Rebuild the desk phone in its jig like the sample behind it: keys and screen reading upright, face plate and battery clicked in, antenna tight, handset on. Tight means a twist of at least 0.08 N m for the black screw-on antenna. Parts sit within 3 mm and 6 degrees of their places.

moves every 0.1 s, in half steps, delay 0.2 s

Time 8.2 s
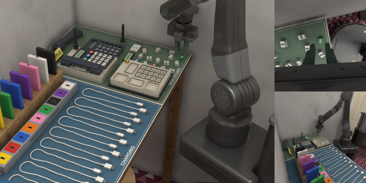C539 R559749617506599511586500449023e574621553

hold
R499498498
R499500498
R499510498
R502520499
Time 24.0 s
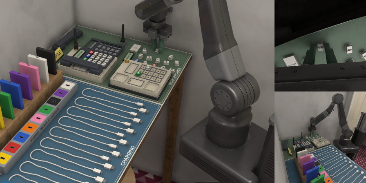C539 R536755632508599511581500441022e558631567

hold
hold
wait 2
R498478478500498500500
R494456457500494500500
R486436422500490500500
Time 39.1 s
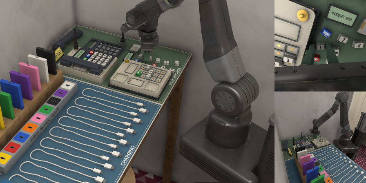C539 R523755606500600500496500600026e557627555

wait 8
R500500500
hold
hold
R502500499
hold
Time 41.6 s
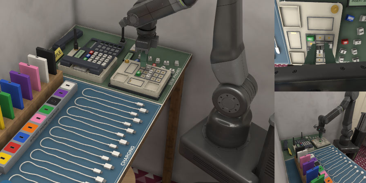C539 R521741582500600501531500595018e570619537

R499504493500504500500
hold
hold
R502504499
R502508499500498500500
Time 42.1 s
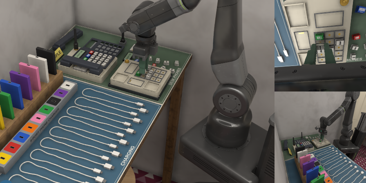C539 R520743577500600500539500592018e570619535

R500512500
R501516502
R501514502
R502510499501498502510
R502504499501498502507
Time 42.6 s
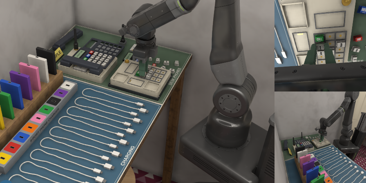C539 R520746578500600500538500592018e568619536

R500500500500500500500
hold
hold
hold
hold
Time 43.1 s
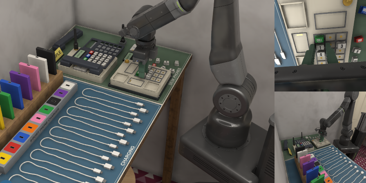C539 R520747577500600500538500593025e567620537

hold
R501486502500500500504
R502472509
R499472537
R498484568
R496494601
R496500621
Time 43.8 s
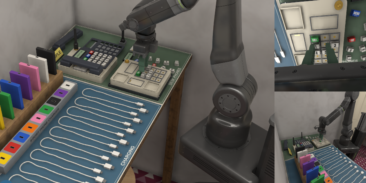C539 R520742583500600500538500593028e569619537

R497514625
R496528618500502500500
R497536592
R497536561
R500522528
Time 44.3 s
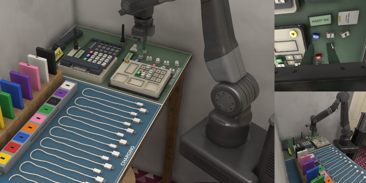C539 R518746614500600499538501592029e559626554

hold
hold
hold
hold
hold
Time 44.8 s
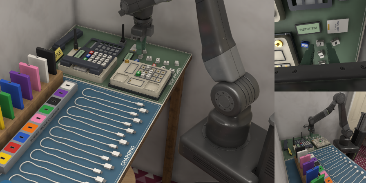C539 R518750620500600500538500592029e555630561

R502508499
R502518499
R502522499
R502520499501500502500
R500512497
R500504497
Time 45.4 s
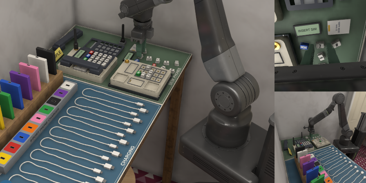C539 R518753620500600500538500592029e553631563

hold
R502498499500500500486
hold
hold
hold
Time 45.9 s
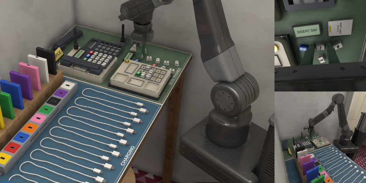C539 R518755620500600500538500592029e553631563

hold
hold
R506480482
R512460460
R518440427
R523432400
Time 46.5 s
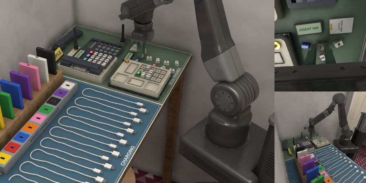C539 R519753617500600500538500592018e554630562

R528442384
R528460381
R528486384
R528506391
R521522417
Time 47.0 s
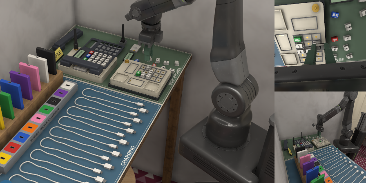C539 R525739589499600501538499592018e571619540

R512526447
R506518475
hold
hold
R500500500
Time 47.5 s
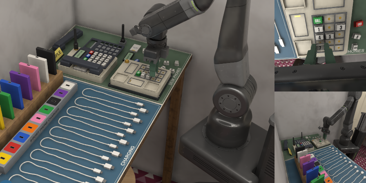C539 R530743573500600500538500592018e577617532

hold
hold
R500500500
R498502501
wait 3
R500504500
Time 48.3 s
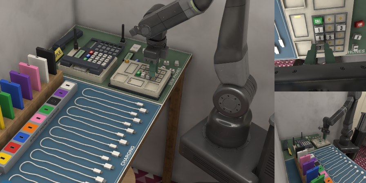C539 R529744574500600500538500592018e577617532

R500508500
R500512500
R502514499
R503512500
R501508502500498500510
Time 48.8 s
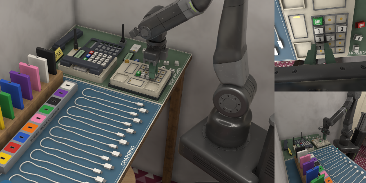C539 R529746574500600500538500592018e575618533

R500504500500498500507
hold
hold
hold
hold
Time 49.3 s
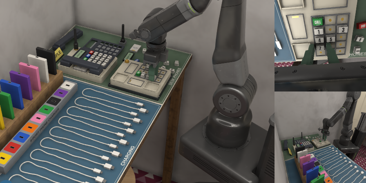C539 R529747574500600500538500593025e574618534

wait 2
R501486502500500500504
R502474509
R506474533500496500500
R511484563500492500500
R515494593500488500500
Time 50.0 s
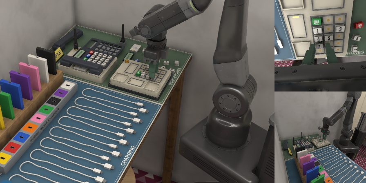C539 R529744575500600500537500593028e576618533

R517500609500486500500
R520512615502486499500
R520526612502486499500
R514534588502490499500
R509534557502494499500
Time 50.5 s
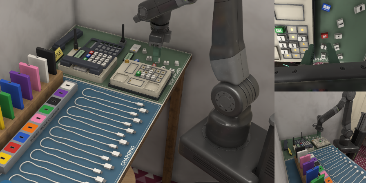C539 R534744602500600499526501597029e570620544

R506522526503496500500
hold
hold
hold
hold
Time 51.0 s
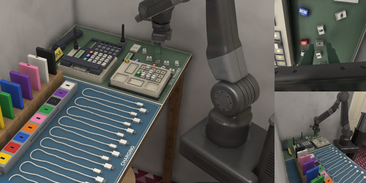C539 R535750613500600500522500598029e564624556

hold
R502508499
R502518499
R500524497
R500522497
hold
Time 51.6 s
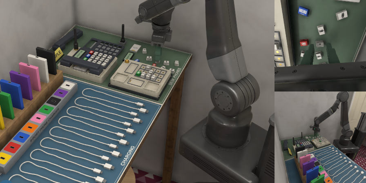C539 R536752613500600500522500598029e563625557

R502502499
hold
R502500499500500500486
hold
hold
hold
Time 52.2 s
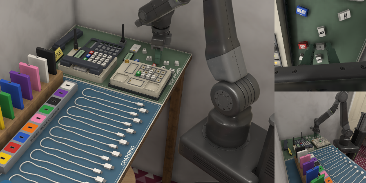C539 R536755613500600500522500598029e562626558

hold
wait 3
R499476476500502500500
R499452447500506500500
R499432409500512500500
R497428380500514500500
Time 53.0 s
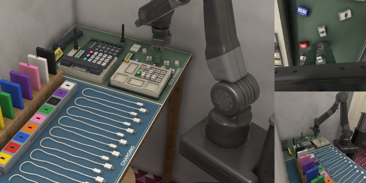C539 R535754611500600500522500597018e563625556

R495448368500516500500
R496478373497516500500
R497508400497512500500
R498526430498508501500
R498522466
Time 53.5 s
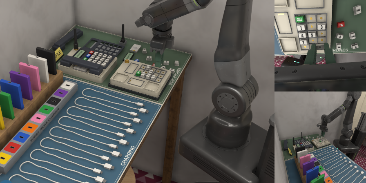C539 R534740581500600501535499594018e580617532

R500508490
hold
hold
R500504500
R500508500
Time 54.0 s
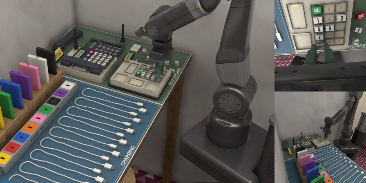C539 R534744572500600500538500592018e581617530

R500512500
R500514500
R500514500
R500510500500500500510
R502506499500500500507
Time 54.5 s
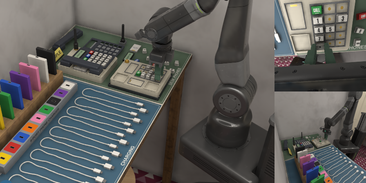C539 R534746572500600500538500592018e579617531

hold
hold
hold
hold
hold
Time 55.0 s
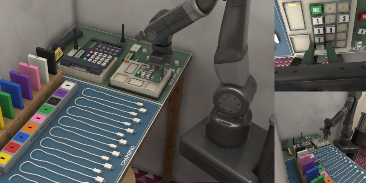C539 R534748572500600500538500592028e577617532

hold
R500498500
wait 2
R500500500
R500492503500500500504
R501476504
R499472524500496500500
R496480559500490500500
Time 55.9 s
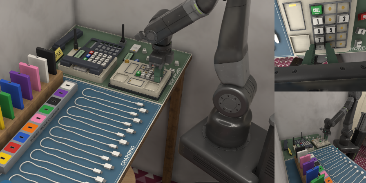C539 R534747572500600500538500592025e578617532

R491492591500486500500
R492498609499484498500
R492506606500484500500
R493516587500486500500
R495528558502490499500
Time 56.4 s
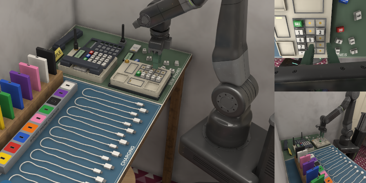C539 R532743589500600500529500596029e573619539

R498538527
R501532504
hold
hold
hold
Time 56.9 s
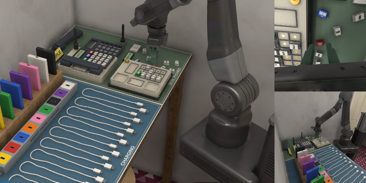C539 R531750603500600499522500598029e564623550

hold
hold
R500510500
R502520499
R502524499
R502520499
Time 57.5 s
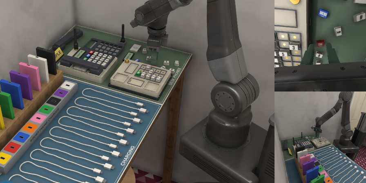C539 R531751603500600500522500598029e564623551

R502512499
hold
hold
R502498499500500500486
hold
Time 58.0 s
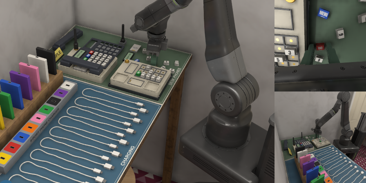C539 R531755603500600500522500598029e561625553

hold
hold
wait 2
R500482500
R499462498
R494444489500504500500
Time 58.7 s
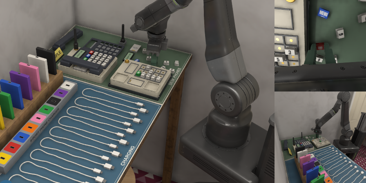C539 R531755603500600500522500598018e561625553

R484436480500508500500
R470450465500514500500
R457472452500520500500
R458498454500520500500
R468514466498514501500
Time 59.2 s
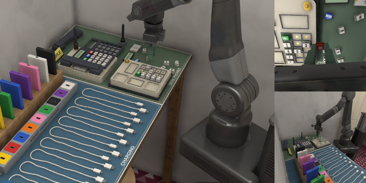C539 R526742597500600500530500595018e568621544

R484514482498508501500
hold
hold
R502500499
hold
R502504499
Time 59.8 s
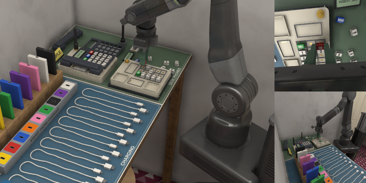C539 R521743591500600500539500592018e566621542

R500508500
R500512500
R503514500
R503512500
R502508499501500502507
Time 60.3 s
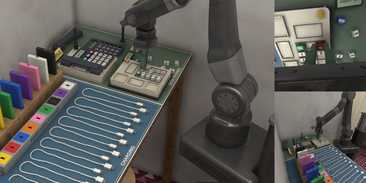C539 R520746591500600500539500592018e564621543

R500504500
hold
hold
hold
hold
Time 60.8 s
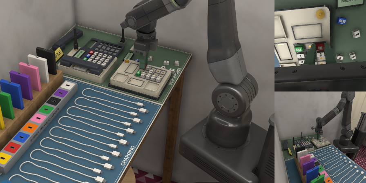C539 R521747592499600500539500592025e563622544

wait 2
R503484500500502500504
R507472502500508500500
R522474515500532500500
R541486529500560500500
R556494542500584500500
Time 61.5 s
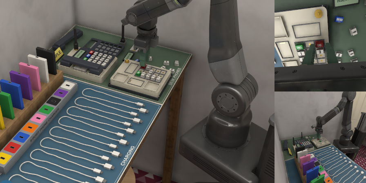C539 R522744592499600500544500590028e565621542

R567500549500598500500
R570510549500602500500
R566522547500598500500
R550534537500576500500
R534536524499550498500
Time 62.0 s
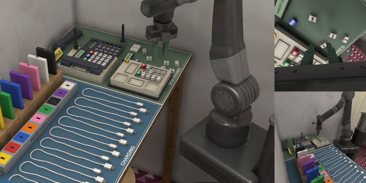C539 R538744604499600500596501528029e571620546

R516524510500524497500
R506508501502508499500
hold
R502498499
R500498500
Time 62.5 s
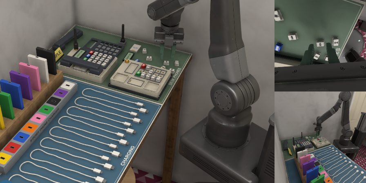C539 R544750609500600500600500495029e569623553

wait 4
R502506499
R502514499
R499520498
R499518498
R502510499
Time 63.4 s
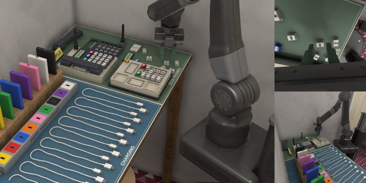C539 R544752609500600500600500495029e568623554

R502502499
hold
R500500500500500500486
hold
hold
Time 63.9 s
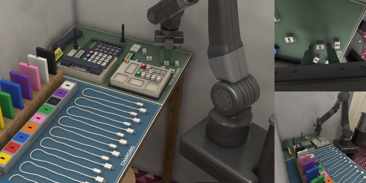C539 R544754609500600500600500495029e567624555

hold
hold
hold
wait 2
R495482491500486500500
R488462482500470500500
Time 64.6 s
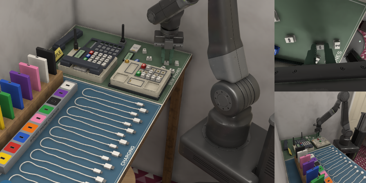C539 R544755609500600500600500495018e567624556

R480446465500448500500
R470442452500426500500
R464456445500414500500
R464474445500410500500
R465490446500410500500
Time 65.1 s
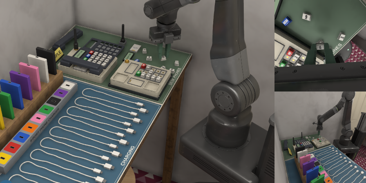C539 R538743601500600500591500541018e572620546

R467498449500418500500
R476506460500438500500
R486510476498460501500
R493508488498480501500
hold
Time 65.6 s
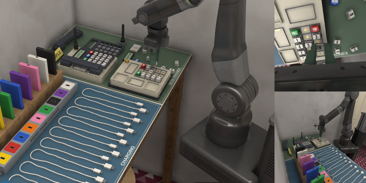C539 R530742588500600501543499590018e573618538

hold
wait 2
R500502500
R502506499
R502510499
R501512502
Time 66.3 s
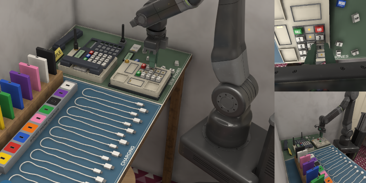C539 R529743587500600500538500592018e573619538

R501510502
R502508499500500500507
hold
hold
R500500500
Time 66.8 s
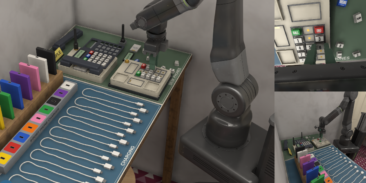C539 R530746587500600500538500592018e571619539

hold
hold
hold
R500486510500512500504
R499474524500530500500
R496474544500554500500
